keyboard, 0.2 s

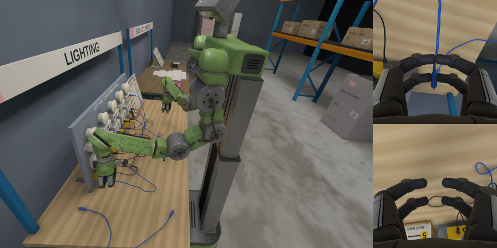R -98 718 1294, 0 100 0, -17 0 -99, 22, tips 18 -19 131, 18 19 131, -18 19 131, -18 -20 131. L -287 693 531, -1 100 -1, 17 0 -99, 0, tips 19 6 130, 18 -6 130, -18 -12 129, -18 10 129. Base. Camera 1636, 5 54 84, 100 -10 0

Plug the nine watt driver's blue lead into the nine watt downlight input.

R> x1 L> d8 r13 w42 e2
